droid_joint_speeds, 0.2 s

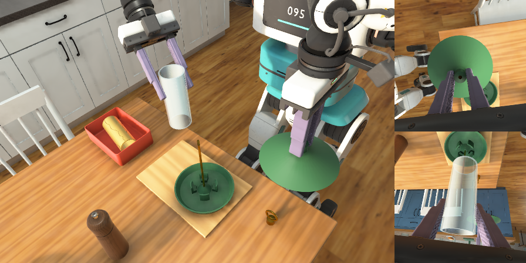R joints 107 50 -90 100 -55 61 -30, 494 -71 1065, 15 69 -71, -98 21 0, 58. L joints 130 45 -109 101 119 -94 148, 427 218 1041, 0 0 -100, 100 8 0, 24. Torso joints 298. Base. Camera 787 379 1450, -43 -57 -70, -74 67 -9

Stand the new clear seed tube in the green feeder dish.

[0.13, -0.50, 0.07, -0.32, -0.03, 0.03, 0.28, 0.62, 0.00, 0.00, 0.00, 0.00, 0.00, 0.00, 0.00, 0.99, 0.000, 0.000, 0.000, 0.00]
